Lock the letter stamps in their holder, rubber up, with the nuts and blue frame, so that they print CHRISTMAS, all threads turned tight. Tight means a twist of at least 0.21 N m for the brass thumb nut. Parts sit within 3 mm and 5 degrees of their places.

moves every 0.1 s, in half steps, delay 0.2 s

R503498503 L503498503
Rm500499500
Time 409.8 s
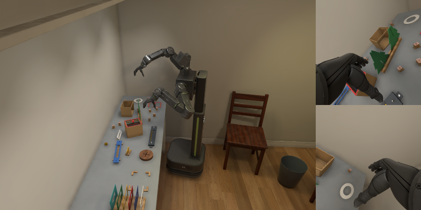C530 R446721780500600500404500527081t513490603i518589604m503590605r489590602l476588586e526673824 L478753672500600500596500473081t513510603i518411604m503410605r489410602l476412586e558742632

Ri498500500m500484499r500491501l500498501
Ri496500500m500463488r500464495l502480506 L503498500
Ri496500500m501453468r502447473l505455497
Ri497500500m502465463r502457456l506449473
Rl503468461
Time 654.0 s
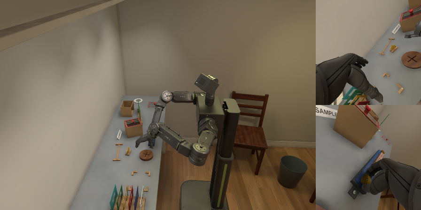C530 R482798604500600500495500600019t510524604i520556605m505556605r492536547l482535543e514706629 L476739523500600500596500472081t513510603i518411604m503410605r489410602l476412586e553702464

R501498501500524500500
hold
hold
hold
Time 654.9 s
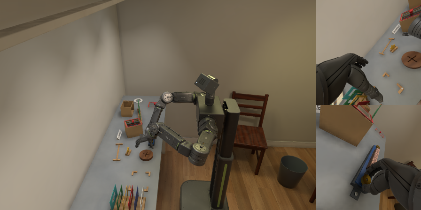C530 R482798604500600500512500599020t509524604i520556605m505556606r492536547l482535543e514705625 L476739523500600500596500472081t513510603i518411604m503410605r489410602l476412586e553702464

Rt501498500i500502500m500502500
Rt501497500i500503500m500503500
Rt502492500i499508500m500509500r500498502l500500501
Rt503492500i499510499m500510499r500499502l500498505
Ri499509499m500509499r500498505l500499503
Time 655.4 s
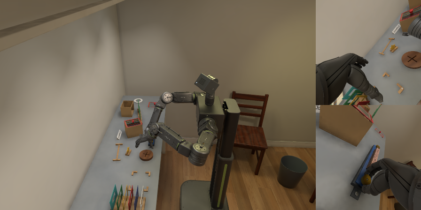C530 R482798604500600500513500599025t509521604i520559606m505559606r492536547l482535543e514706625 L476739523500600500596500472081t513510603i518411604m503410605r489410602l476412586e553702464

Ri500504499m500506499r500500504
Rt501499500i500499500m500506500r500499503l500500501
Ri501497501r500500502
Rm501506501
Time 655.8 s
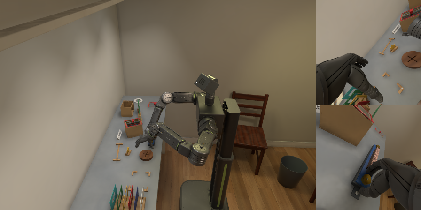C530 R482798604500600500513500599041t511513604i519569605m505565604r492534552l482534546e514706625 L476739523500600500596500472081t513510603i518411604m503410605r489410602l476412586e553702464

Rr500500502l501500501
R502488504l501500501
R502470504m500505501l500500501e504476496
R503444508500494500500m500505501r500500501l500500501e509450503
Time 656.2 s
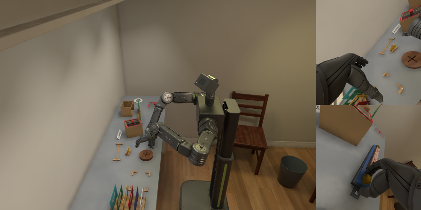C530 R482798604500600500513500599041t512513604i520567606m506566605r492534554l482533548e514706625 L476739523500600500596500472081t513510603i518411604m503410605r489410602l476412586e552702464

R503420511500482500500m500503501l500500501e514428514
R506408525499468499500m500498500l500500501e515420539
R507408545500458500500m500496500e517422569
R509424569500452500500m500496499e520426589
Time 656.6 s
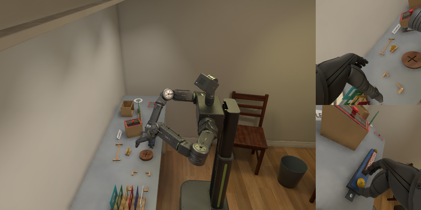C530 R482788605500600500508500600043t512513604i520566606m506571606r492534555l482533549e515699626 L476739523500600500596500472081t513510603i518411604m503410605r489410602l476412586e552702464

R509446589500452500500
R509470603500450500500l501500501
R511492610500450500500m500499500
R514506613501450499500e527486614
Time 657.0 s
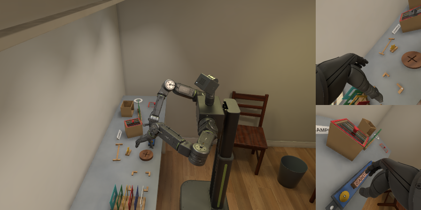C530 R483777616500600500481500598041t512513604i520566606m506566605r492534555l482533549e519685639 L476739523500600500596500472081t513510603i518411604m503410605r489410602l476412586e552702464

R514512613501452499500e529498617
R514518613500452500500e537512626
R514520613500452500500e547530642
R514526610500450500500e557554652
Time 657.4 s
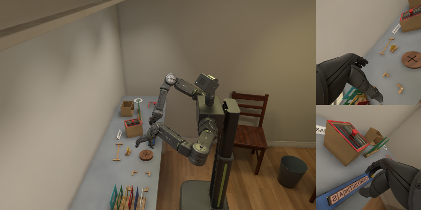C530 R484777635500600500454500589041t512513604i520566606m506566605r492534555l483533550e523681658 L476739523500600500596500472081t513510603i518411604m503410605r489410602l476412586e553702464

R514532607500450500500e571574657
R512546595501452501500e572586638
R509560572500456503500e563594608
R507558545500444503500e564594589
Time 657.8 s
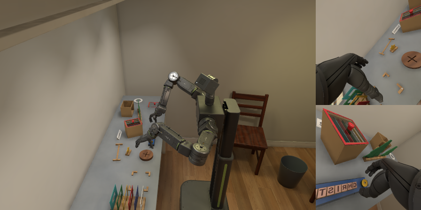C530 R485782653501600499430501572041t512513604i520566606m506566605r492534555l483533550e532688682 L476739523500600500596500472081t513510603i518411604m503410605r489410602l476412586e553702464

R505540521499422501500e584590589
R503518508501400501500e601584585
R503504506500386503500e608578573
R503498506500382503500e593560553
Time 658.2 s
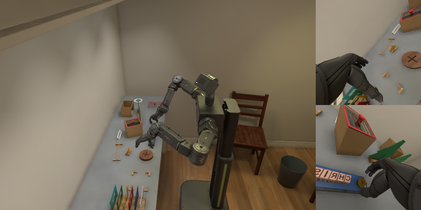C530 R486790660501600499412501548041t512513604i520566606m506566605r492534555l483533550e543703700 L476739523500600500596500472081t513510603i518411604m503410605r489410602l476412586e553702464

R502498504500380503500e572544535
R499496501497384503500
R497496500496394504500e514504505
R493492499496402504500e499516501
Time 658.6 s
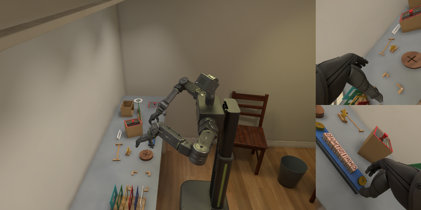C530 R487791661503600501403503476041t512513604i520566606m506566605r492534555l483533550e559714710 L476739523500600500596500472081t513510603i518411604m503410605r489410602l476412586e553702464

R493492499496400504500e487532496 Le499494501
R496494499497390503500
R500496497497380503500
R500496494494380503500
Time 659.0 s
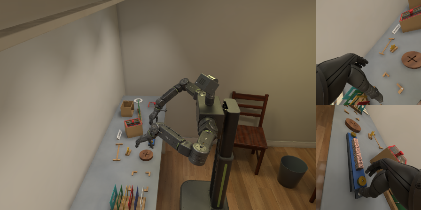C530 R486791661502600502432502426041t512513604i520566606m506566605r492534555l483533550e561716711 L476739523500600500596500472081t513510603i518411604m503410605r489410602l476412586e553703464

R501494493494408503500
R501494493496446502500
R503496497
hold
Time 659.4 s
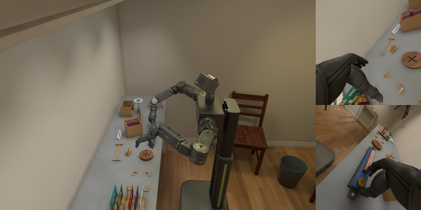C530 R486791661500600500487500401041t512513604i520566606m506566605r492534555l483533550e553722707 L476739523500600500596500472081t513510603i518411604m503410605r489410602l476412586e553702464

hold
hold
R500514500500502500500t501504500i500495499m500496500
R500528500t501505500i499496499m500498500
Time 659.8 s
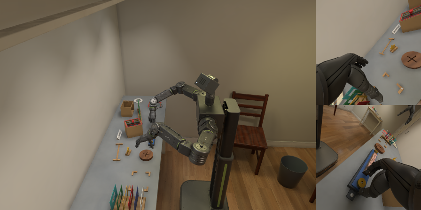C530 R486790661500600500492500400041t512513604i520566606m506566605r492534555l483533550e551722706 L476739523500600500596500472081t513510603i518411604m503410605r489410602l476412586e553702464

R501536501500504500500t501515498i499492499m500494499r500500498l500500498
R503534500t500502500i500499500m500498500r499500500l500499500e490510493
R503524500t500508499i500496500m500495499r500500499l500500499
R503514500501500501500t500495501i500502501m500501501r500500501l500500501
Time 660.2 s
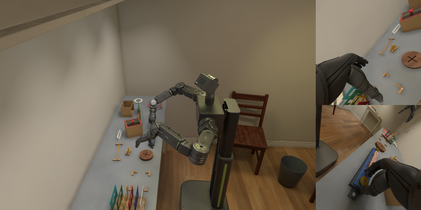C530 R486795661500600500491500400026t513522604i520560605m506561605r492534555l482533549e551724705 L476739523500600500596500472081t513510603i518411604m503410605r489410602l476412586e553702464

R503506500
Rt500494501i500502500
Rt500497500
Rt500499500
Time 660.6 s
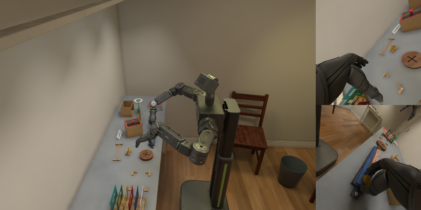C530 R486797661500600500491500400029t513519604i520561606m506560605r492534555l482533550e550724705 L476739523500600500596500472081t513510603i518411604m503410605r489410602l476412586e553702464

Rm500502500
hold
hold
R501500499500496500500t500501500
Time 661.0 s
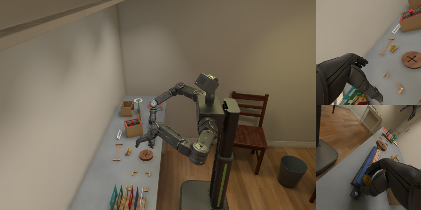C530 R486797661500600500491500400031t513517604i520561605m505560605r492534555l482533550e550724705 L476739523500600500596500472081t513510603i518411604m503410605r489410602l476412586e553702464

R501500499500472500500m500501500
R501498499500442500500
R500498497500422500500m500502501
R501498496500416500500e437508453
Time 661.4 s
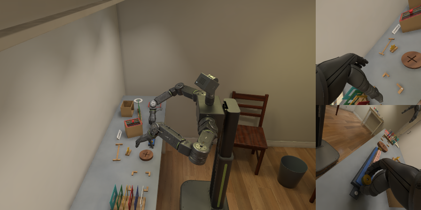C530 R486797661500600500499500400030t513518604i520561605m505560605r492534555l482533550e549725704 L476739523500600500596500472081t513510603i518411604m503410605r489410602l476412586e553702464

R501498496500438500500
R503498497
hold
Rm500503500
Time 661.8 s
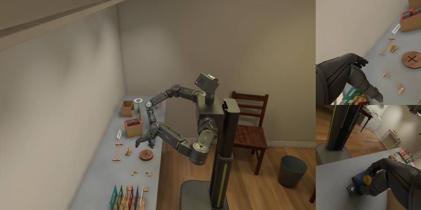C530 R486797661500600499538499408030t513518604i520561605m505560605r492534555l482533550e541726698 L476739523500600500596500472081t513510603i518411604m503410605r489410602l476412586e553702464

hold
hold
Rt500505500i500496500m500496500
R503498500501504499500
R503498500501506499500t500505500i500496500m500495500
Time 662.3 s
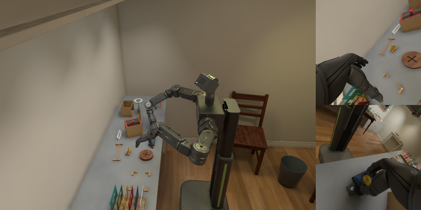C530 R486797661500600499541500409030t513518604i520561605m505560605r492534555l482533550e540726697 L476739523500600500596500472081t513510603i518411604m503410605r489410602l476412586e553702464

R501498501500508500500t500499500i500496500m500496500
Rt500505499i500498500m500498499
R501500501501508501500t501516495i499494498m500493497r500500498l500500498
R501500501501512501500t503525491i499489496m499489495
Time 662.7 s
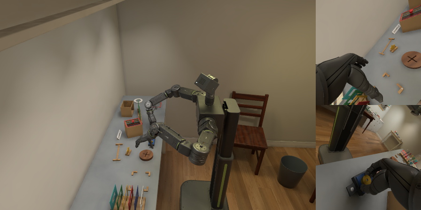C530 R486797660500600500539500408023t513521605i520557605m505557606r492534555l482533550e540726698 L476739523500600500596500472081t513510603i518411604m503410605r489410602l476412586e553702464

R503498500500516500500t503526490i498488496m499487495r500500497
R503498500500524500500i498487496l501500498
R503498500500532500500r500500498
R503498500500538500500t505527490i498487496m500487495r500500498l501500498
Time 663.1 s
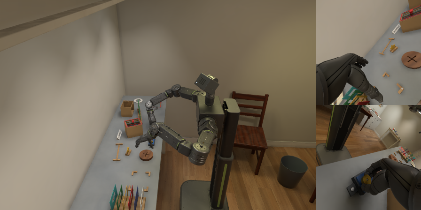C530 R486797661500600500534500406019t512524604i520556605m505556605r492534554l482533549e541726699 L476739523500600500596500472081t513510603i518411604m503410605r489410602l476412586e553702464

R503498500499540501500t507526490r500500498l500500498
R503498500499542501500t507524491i499489497m500488495r500500498
R503498500499540501500t507521492i499490497m500489495r500500498l500500498
R503498500500528500500t507519493m500490496r500500498e514492511
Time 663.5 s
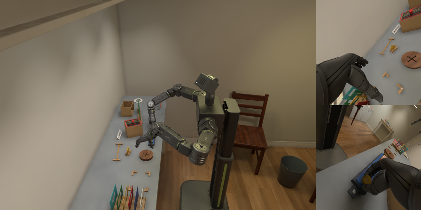C530 R486797661500600500517500401019t509524604i520555605m505556605r492534551l483533546e545726702 L476739523500600500596500472081t513510603i518411604m503410605r489410602l476412586e553702464

Rt507518494i498492497r500501498l500501498
Rt508517495i498492498m499491497
hold
Rr499501499l500501499
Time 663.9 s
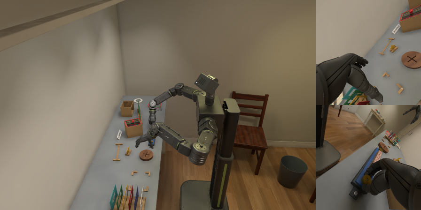C530 R486797661500600500497500400019t510524604i520555605m505556605r492534548l482533544e549725704 L476739523500600500596500472081t513510603i518411604m503410605r489410602l476412586e553702464

hold
R503498500500510500500
R503498500500526500500
R503498500500542500500
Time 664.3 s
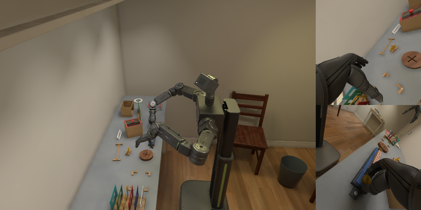C530 R486797661500600500496500400020t511524604i520556605m504556605r491535547l482535543e549725704 L476739523500600500596500472081t513510603i518411604m503410605r489410602l476412586e553702464

R503498500500550500500
R503498500499552501500t508518494i498491497r500501500
R503498500499554501500
R503498500499544501500e520486511
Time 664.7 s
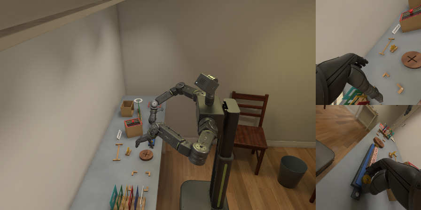C530 R486797661500600500478500403020t511524604i520556605m504556605r491535547l482535543e552724706 L476739523500600500596500472081t513510603i518411604m503410605r489410602l476412586e553702464

R503498500499528501500
Rt507519493i498490497m500490496
hold
hold
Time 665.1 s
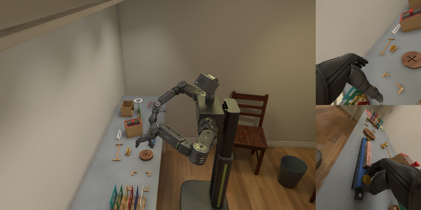C530 R486797661500600500454500411020t512524604i520556605m504556605r491536547l482535543e556722709 L476739523500600500596500472081t513510603i518411604m503410605r489410602l476412586e553702464

Rt507520493i499489497
R503498500500504500500t507521493
R503498500500512500500
R503498500500522500500
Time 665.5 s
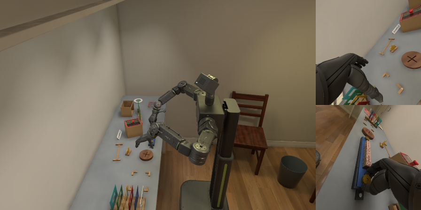C530 R486797661500600499452499412019t512524604i520556605m504556605r491536547l482535543e557722709 L476739523500600500596500472081t513510603i518411604m503410605r489410602l476412586e553702464

R503498500500528500500
R503498500500530500500t507519494
R501498499500522500500
hold
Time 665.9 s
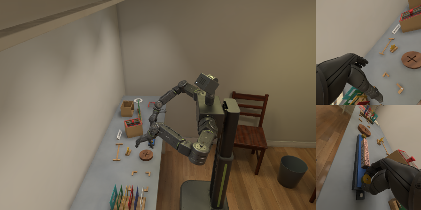C530 R486797661500600500443500418019t512524604i520556605m504556605r491536547l482535543e558721709 L476739523500600500596500472081t513510603i518411604m503410605r489410602l476412586e553702464

R501498499500506500500t507518494i498490497m500491496
R503498500t508518494
Rt508517494i498491497
Rm500492497
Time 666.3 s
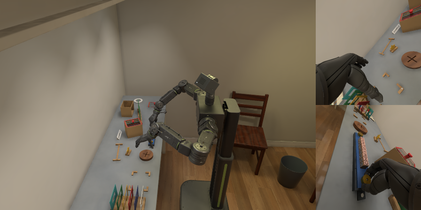C530 R486797661500600500437500423019t512524604i520556605m505555605r491536547l482535543e558720710 L476739523500600500596500472081t513510603i518411604m503410605r489410602l476412586e553702464

R503498500500506500500
R503498500500516500500t507519494i498490497m500491497
R503498500500526500500t507520493i498489497m500490496
R503498500500532500500e497484500
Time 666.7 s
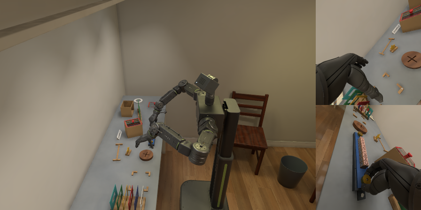C530 R486797661500600500435500424020t512524604i520556605m505555605r491536547l482535543e558720710 L476739523500600500596500472081t513510603i518411604m503410605r489410602l476412586e553702464

R504498498500528500500
hold
hold
hold
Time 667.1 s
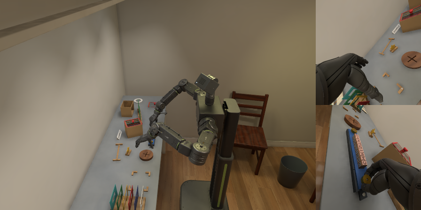C530 R486797661500600500424500435019t512524604i520556605m505555605r491536547l482535543e559718710 L476739523500600500596500472081t513510603i518411604m503410605r489410602l476412586e553702464

hold
hold
R503498500500512500500t508519494i498490497m500491496
R503498500501522501500e507510501
R503498500501530501500
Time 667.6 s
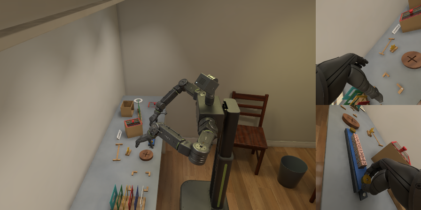C530 R486797661500600500423500436019t512524604i520556605m505555605r491536547l482535543e559718710 L476739523500600500596500472081t513510603i518411604m503410605r489410602l476412586e553702464

R503498500500532500500
R503498500500524500500
hold
hold
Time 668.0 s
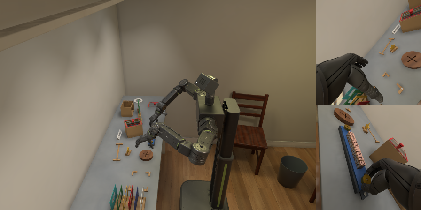C530 R486797660500600500415500447020t512524604i519556605m505556605r491536547l482535543e560719710 L476739523500600500596500472081t513510603i518411604m503410605r489410602l476412586e553702464

hold
hold
hold
R503498500500512500500
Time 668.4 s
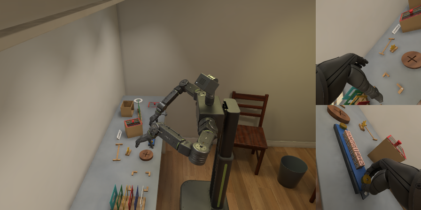C530 R486797661500600500413500452020t512524604i519556605m505556605r491536547l482535543e561719711 L476739523500600500596500472081t513510603i518411604m503410605r489410602l476412586e553702464

R503498500500522500500
R503498500500530500500t509518494
R503498500499532501500
R503498500499524501500
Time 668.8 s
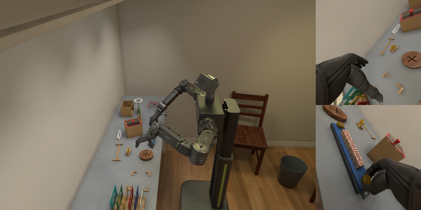C530 R486797660500600500410500456020t512524604i519556605m505556605r491536547l482535543e561720711 L476739523500600500596500472081t513510603i518411604m503410605r489410602l476412586e553702464

hold
hold
Rt508519493i498489496m500490496
hold
